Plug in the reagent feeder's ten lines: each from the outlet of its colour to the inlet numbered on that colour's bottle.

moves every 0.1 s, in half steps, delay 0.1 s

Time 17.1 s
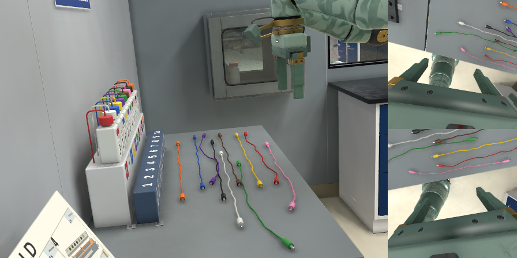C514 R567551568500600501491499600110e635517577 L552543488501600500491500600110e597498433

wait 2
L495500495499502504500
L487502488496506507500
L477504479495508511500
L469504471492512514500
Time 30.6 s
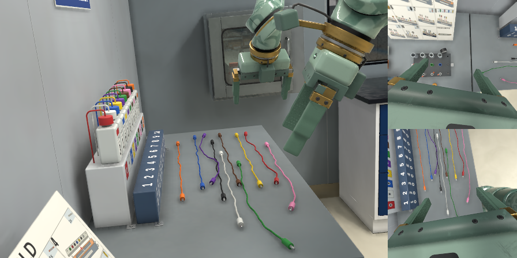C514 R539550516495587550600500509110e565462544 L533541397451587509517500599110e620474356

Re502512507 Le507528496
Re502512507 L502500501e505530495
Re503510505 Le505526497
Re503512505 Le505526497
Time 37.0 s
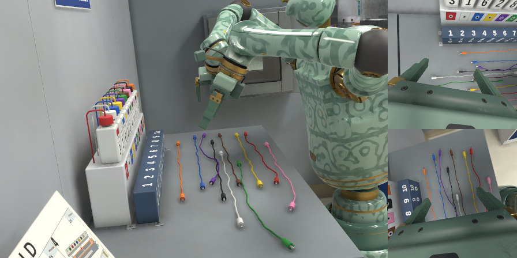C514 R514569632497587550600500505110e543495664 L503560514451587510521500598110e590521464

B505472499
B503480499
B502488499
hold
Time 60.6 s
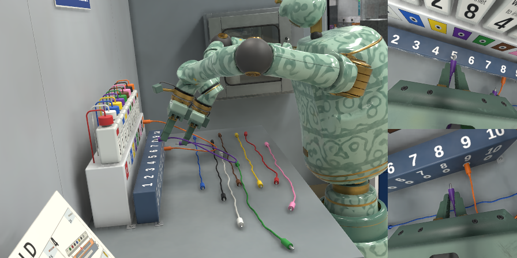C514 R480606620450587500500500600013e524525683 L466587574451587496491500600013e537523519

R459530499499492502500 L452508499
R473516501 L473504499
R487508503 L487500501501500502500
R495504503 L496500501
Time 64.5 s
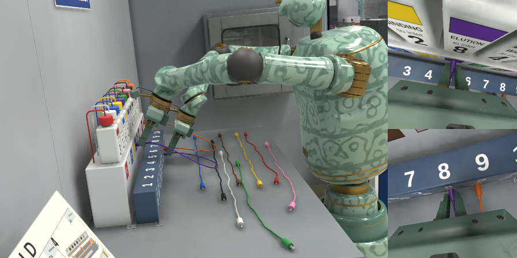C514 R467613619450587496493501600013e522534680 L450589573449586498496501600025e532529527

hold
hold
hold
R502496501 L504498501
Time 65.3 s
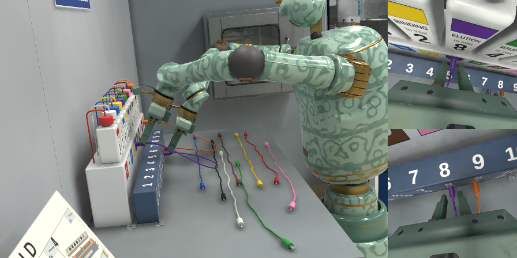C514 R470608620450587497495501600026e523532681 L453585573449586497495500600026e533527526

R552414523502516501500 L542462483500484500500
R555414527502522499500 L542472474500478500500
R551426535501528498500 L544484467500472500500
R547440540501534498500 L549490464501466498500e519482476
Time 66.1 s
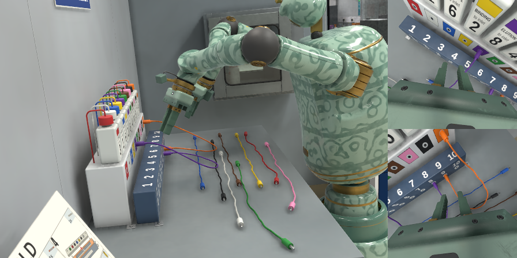C514 R488582634453587516534501594026e532510690 L472578560454586478457500590026e540517516

R523498544502536501500 L548508461501464498500
R523500544502536501500 L548510461501464498500
R521504543500538500500 L547512463498464499500
R521508543500538500500 L547514465498464499500
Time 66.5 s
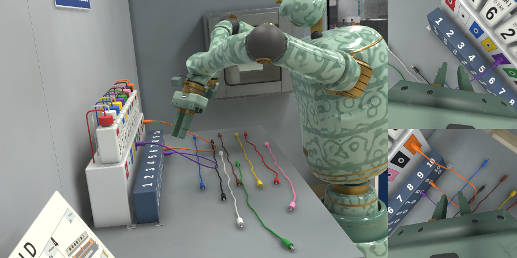C514 R493582643459587529558500581026e534508692 L482580552462586467434499576026e543515512

R522510541501536498500 L546516467501464498500
R522512539501536498500 L547520465501464498500
R522518539500536500500 L545522465500464500500
R520524539502536501500 L544524469500464500500
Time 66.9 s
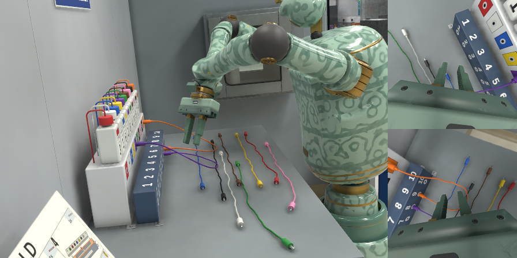C514 R498585652469587539578500562026e534509694 L492584544472586458417500555026e545515509

R521528537502536501500 L543528470500464500500
R520530534500536500500 L543534470501464498500
R520536534500536500500 L541538470501464498500
R520542534500538500500 L541542472500464500500
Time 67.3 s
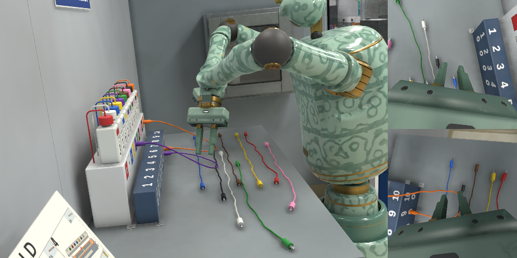C514 R502591660480587546592500539026e533512696 L501591537484587453405500531026e546518506

R521550531500536500500 L538550473500464500500
R519556528500534500500 L536556475500464500500
R516556523500528500500 L528556481500472500500
R510550515500520500500 L520550487500480500500
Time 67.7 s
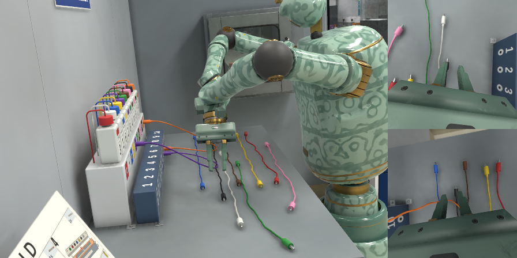C514 R506603666494587550599500513026e531520699 L509602532497587450400500505026e546525503

R506534508500512500500 L512536493500488500500
R505518504500506500500 L507520498500494500500
R504506501
hold
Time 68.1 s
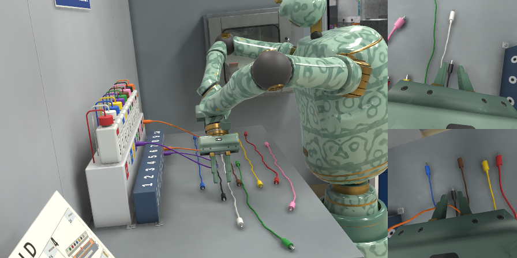C514 R507609668498587550600500505026e529526700 L511609530501586450400500497026e545530502

hold
R511498507500502500493 L499506510501500498490
R521500514500504500500 L498512522501498498500
R525510513500506500500 L497522534
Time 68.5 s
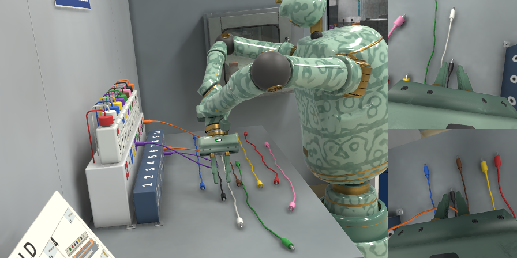C514 R509609669498587550600500504019e529526700 L511610532502587450400500497015e544530503

R521522506500508500500 L496530538500498500500
R512532501 L498530524
R502534501 L500528508
R496522499 L502524501
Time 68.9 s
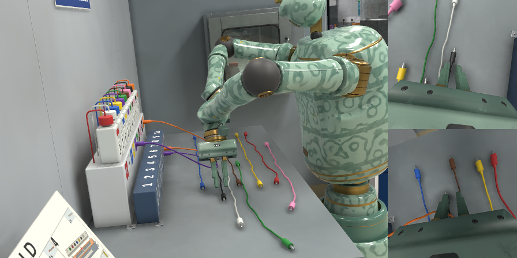C514 R512615670500587550600500500019e529529702 L510616538503586450400501496016e539535508

R490508499 L502520501
R484502500 L502514501
R482500499 L500508500500500500525
R485500500 L502504501
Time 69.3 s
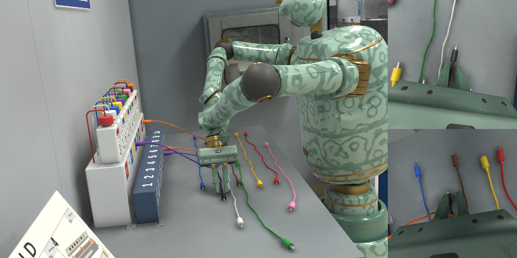C514 R509617670500587550600500500019e528531701 L510620538503586450400501496016e538538509

R487504501 L505500497502500501510
R494510500 L505498489
R500516500 L503500480
R502514499 L502500476
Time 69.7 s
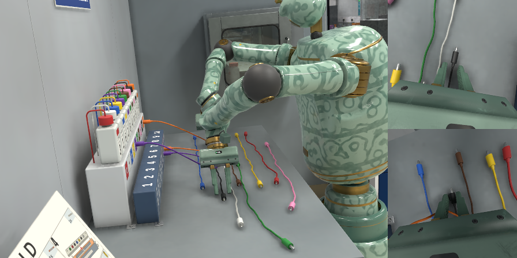C514 R507619670500587550600499500019e528532700 L511621536503587451400501495026e539538508

R502510499499500502507 L502500476e511508484
L502502484
R501502498
R501502490
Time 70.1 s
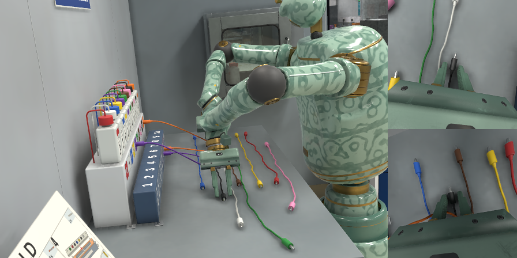C514 R508620670500587550600500500026e527534700 L511621533503587451400501496026e541538504

R501502480
R502502478
hold
hold
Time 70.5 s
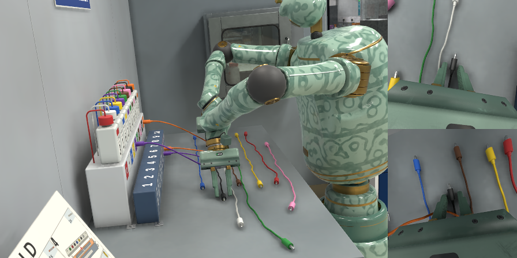C514 R508620668500586551600500500026e526534697 L511621533503587451400500496026e541538504

hold
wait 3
R501500498 L501500490
R499498502 L502498484
R499500502 L501500488
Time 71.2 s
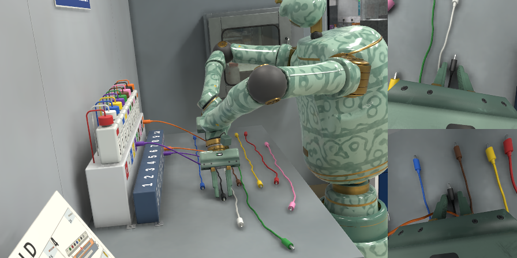C514 R508620668500586551600500500026e526534697 L511621532503587451400501496026e542538504

R500502500
hold
hold
R502502501500500500475 L499502502500500500475
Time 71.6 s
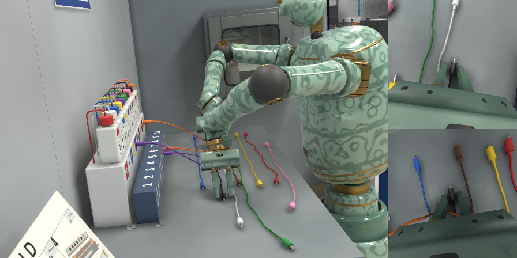C514 R507620668500587550600500500026e527534698 L511621530503587450400501495025e542538503

hold
R499502502 L502502501500500500500
hold
R498500501 L502498501
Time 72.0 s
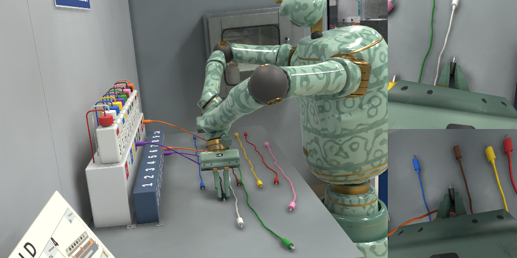C514 R508620668500587550600500500013e527534698 L511621531502587450400500495012e542538503

R499488502500498500500 L501486502500502500500
R502470501500496500500 L503468503500504500500
R513440499500490500500 L515440506500510500500
R521418498499484502500e523444523 L526418511500514500500
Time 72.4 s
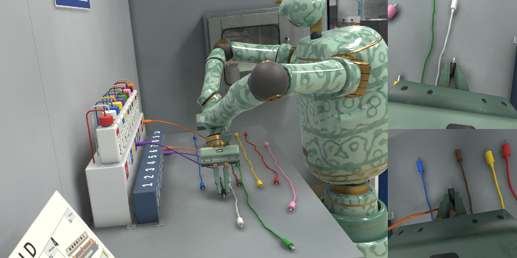C514 R508616668499587550600500503012e527532698 L512616531501587450400500498012e543536503

R535410495499478502500e527442524 L538410519500520500500
R543412495500476500500 L549412526498526499500
R548420492500470500500 L554420531498530499500
R549428489500466500500 L555428540499532498500
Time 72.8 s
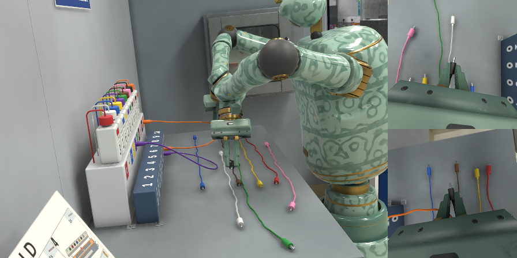C514 R515597667489587548598502520012e533519703 L520597536492587451401500515012e548524500

R544440483500466500500 L547440548499534498500
R536452481500466500500 L539452554501534498500
R525464478498464499500 L529462560501534498500
R515470475498464499500 L520470562500536500500
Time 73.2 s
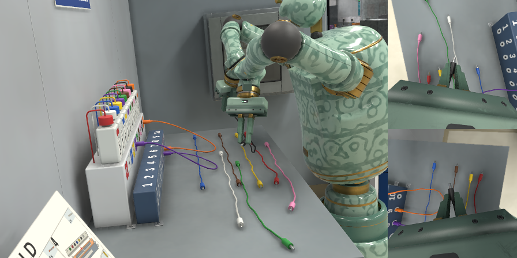C514 R524585663476587543589503545012e539509705 L529585546481587454408500539012e551514503

R505478474499464502500 L511480565500536500500
R495482472499464502500 L504488569500536500500
R484488469498464501500 L490496574502536499500
R472490467498464501500 L477502577502534499500
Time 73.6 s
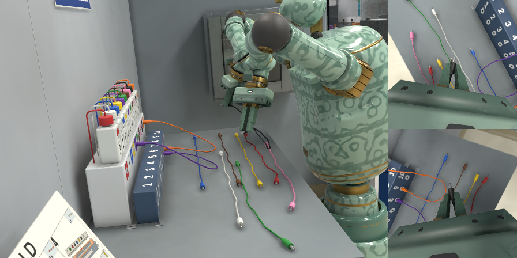C514 R524581657464587534574504567012e542505705 L531581560469586460422501562012e546509513

R460494464498464501500 L464508579502534501500
R450498461498462501500 L451514582500536500500
R438502462498464501500 L438518583500536500500
R428504461498466501500 L428524580502534501500e470528550
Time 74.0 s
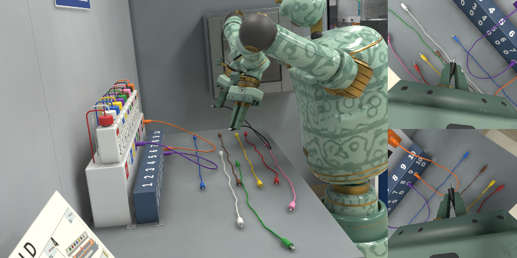C514 R514580649456587522553505585012e541505704 L523584577461587469440501580012e540509525

R421506462499466504500 L424526574502532501500e471534538
R415508462499466504500 L422530572502532501500
R408508464498468501500 L421532569502532501500
R403510467498468501500 L418536563502532501500
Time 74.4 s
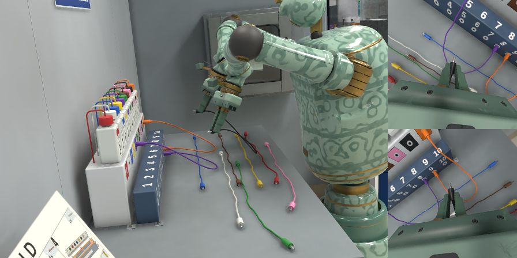C514 R497582641451587510530506595012e538509703 L507590594455587480461501592012e534515536

R398512470497468503500 L415542551501532502500
R397514474497470503500 L417548537501530502500
R400514481497474503500 L421556522502526501500
R402516488499478504500 L426560507502522501500
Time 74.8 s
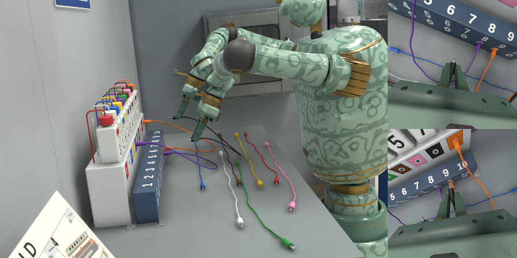C514 R475585635450586497508508599012e533516700 L489599604452587491482501598012e530524542

R411516490499482502500 L432554498501518502500
R425512494498488501500 L441546496501512502500
R447508496498492501500 L455534496499506502500
R465506499 L468522495500504500500
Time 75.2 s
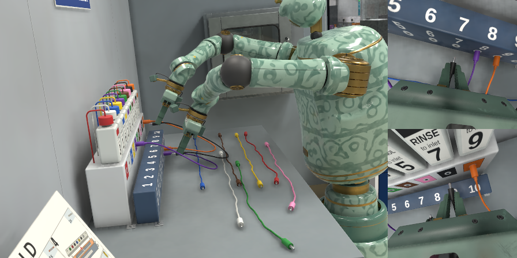C514 R457588634450586490496509600012e528524695 L476610605451587497494500600012e527535543

R482502499 L481512495
R492500498 L491506495
hold
hold
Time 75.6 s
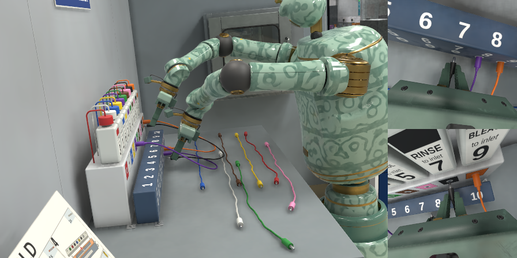C514 R453589633450586490495509599012e527526693 L472613604451587498495500600012e527538544

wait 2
R504498501
R506498502 L500498500
R504500501502498501500 L490498499499500502500
L482498499499502502500
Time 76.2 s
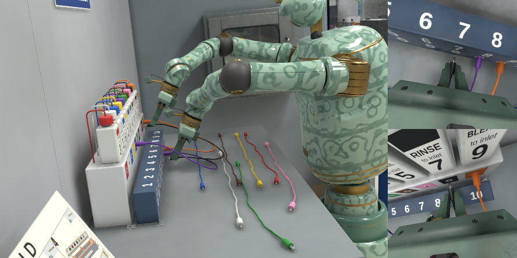C514 R454589634450586490495509599012e527526693 L472613604451587498495500600012e527538544

R496500501 L482500499499502502500
R490498499 L485498500
R488498499 L489498501
R490498499 L490498499
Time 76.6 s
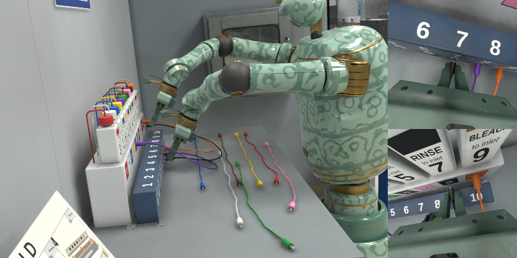C514 R452589634450586490494508599012e526526692 L468613604450587498496500600012e527539545

R496498499499498502500
R498498499
hold
hold
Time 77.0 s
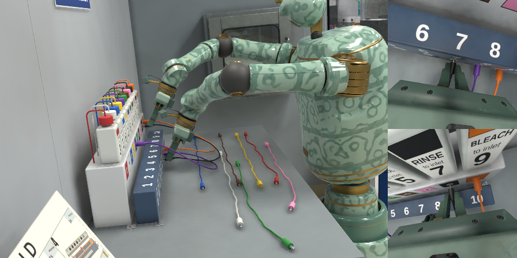C514 R451589634449586489493508599012e526527692 L467613604451587498496500600012e527540546

R494498498 L492498500501500502500
R488498499499500502500 L488498499501500504500
R485500500499500504500 L484498500
R486500498 L482498499
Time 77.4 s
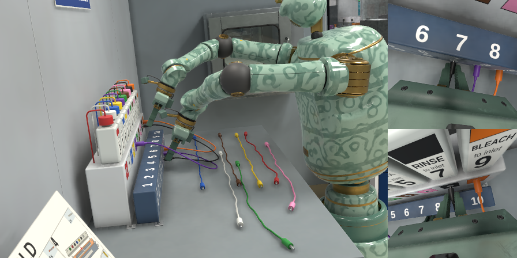C514 R450589633449585489494508599012e526527691 L467613604450587498496500600012e527540546

R488500499 L484498500
hold
hold
L490498499
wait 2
R498498499 L494498500
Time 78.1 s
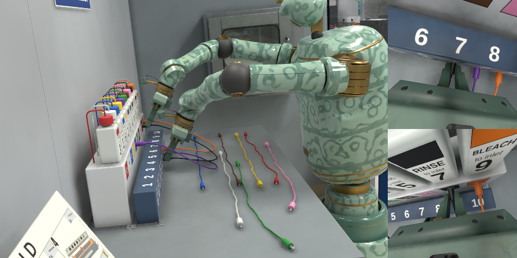C514 R449589633449585489494509599012e526528690 L466613604450587498496500600012e527540546

R500498500 L498498499
R502498501500500500500 L500496500
R502498501501500498500 L502496501500500500500
hold
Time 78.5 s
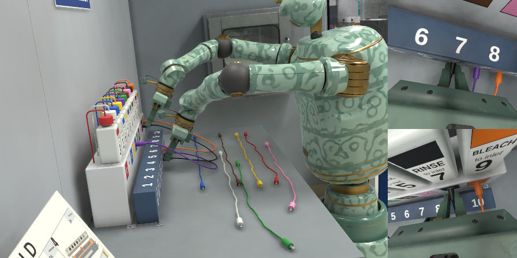C514 R449589633449585489494509599012e526527691 L466613604450586498496500600012e527540546

R502498501500500500514 L502496501500500500514
hold
hold
hold
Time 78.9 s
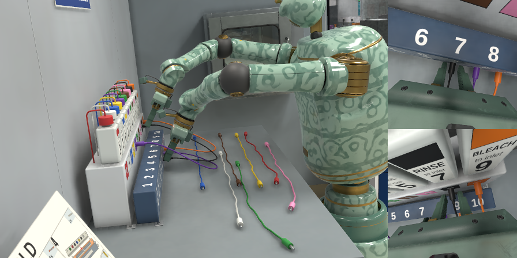C514 R449589633449586489494509599026e526527690 L466613604450587498496500600026e527540546

R504498501 L502498499
R510488503 L509486498
R517474505500502500500 L519468499500498500500
R530462512500506500500 L535442495500494500500
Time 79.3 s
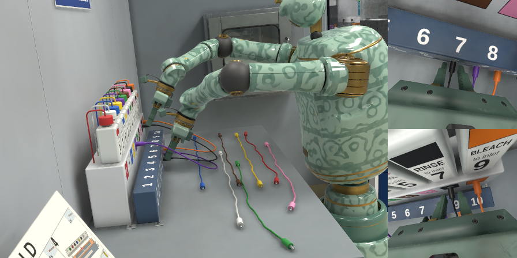C514 R450587634449586490494509599026e526527691 L467611604450587498495500600026e527539545

R538458521500512500500 L548424490500488500500
R540462528501518498500 L556414484500484500500e515438475
R539472533502522499500 L556416478500478500500
R536484541502530499500 L550426468500470500500
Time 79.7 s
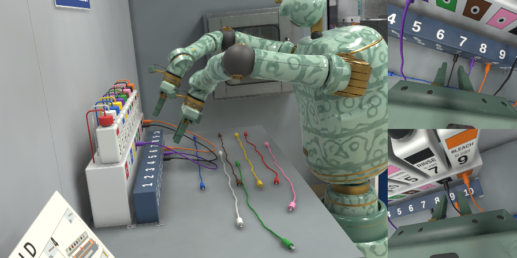C514 R458579639449586495504508600026e530520696 L477595601450586493486499599026e529527541

R537492547501534498500 L545440463499466498500
R536498551501536498500 L536458458499464498500
R531502552503536497500 L529474456500462500500
R527504551503536497500 L521486454500462500500
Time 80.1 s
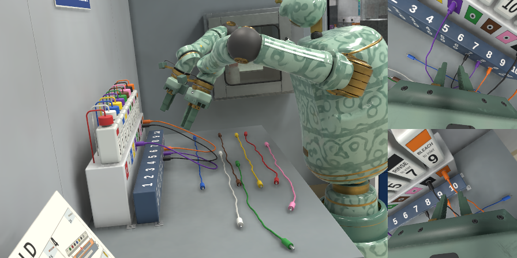C514 R465578649450586508529508595026e534515701 L485583593453586481462500593026e533517538

R528508549502538499500 L517492455500462500500
R528508549502538499500 L512498456500462500500
R527510551502536499500 L512502456499462498500
R526512549501536498500 L512504456499464498500
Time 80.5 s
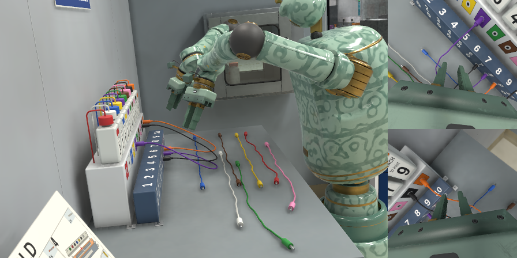C514 R471580660456587523554505584026e536513703 L488582583460586469438499578026e535514535

R526514549501536498500 L512506456500464500500
R527516547502536499500 L512510456500464500500
R527520547502538499500 L512514458500464500500
R525522544501536496500 L511518461500464500500
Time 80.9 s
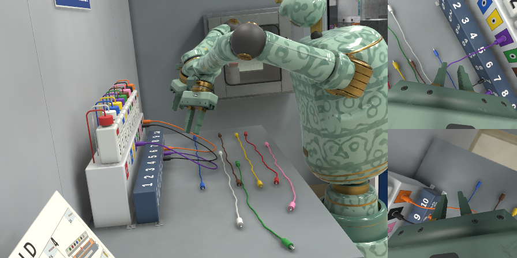C514 R477583670464587534575504566026e537513706 L491584574471587460419500559026e535514533

R525526544501536496500 L511524461500464500500
R526528542502536499500 L513528462500464500500
R526530542502536499500 L513532462500464500500
R524536540502536499500 L512536464500464500500
